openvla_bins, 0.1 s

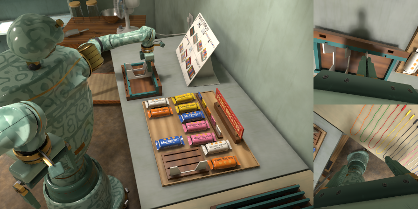R -252 192 588, 3 75 66, -46 60 -66, 110. L -42 -199 1350, 4 75 66, 20 64 -74, 3. Base. Camera 838, -3 -75 -66

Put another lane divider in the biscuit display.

128 128 128 128 128 128 255 128 130 130 128 128 128 0 128 128 128
